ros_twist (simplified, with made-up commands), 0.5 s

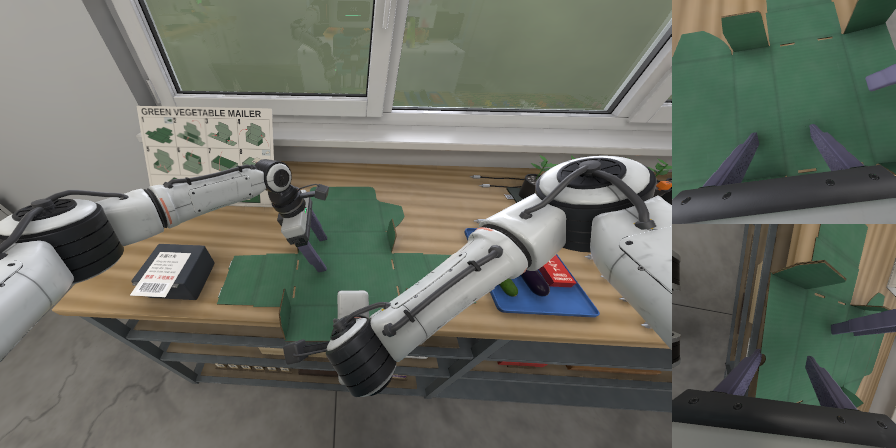R 375 -27 25, 53 0 -85, 85 1 53, 81. L 566 39 18, 0 -34 -94, -100 -1 0, 94. Base. Head 0 45. Camera 149 0 540, 71 0 -71, 0 -100 0

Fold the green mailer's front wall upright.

right_twist: {linear: {x: 0.043, y: 0.000, z: 0.074}, angular: {x: -0.01, y: 0.40, z: -0.01}}
right_gripper: {position: 0.050}
left_twist: {linear: {x: 0.000, y: 0.001, z: 0.001}, angular: {x: 0.00, y: 0.00, z: 0.00}}
left_gripper: {position: 0.094}
cmd_vel: {linear: {x: 0.000, y: 0.000}, angular: {z: 0.000}}
head: {pan: 0.00, tilt: 0.00}
